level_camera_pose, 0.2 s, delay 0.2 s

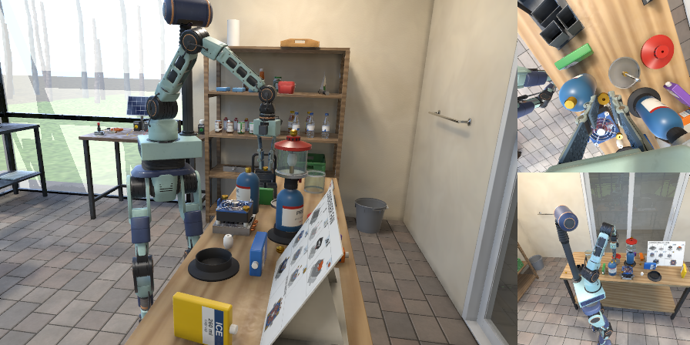R 39 352 1429, 0 100 0, 93 0 -37, 24. Base. Camera 573, 1 26 97, 100 -3 0
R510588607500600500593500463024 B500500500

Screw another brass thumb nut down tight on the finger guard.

R498597590500600500600500501018
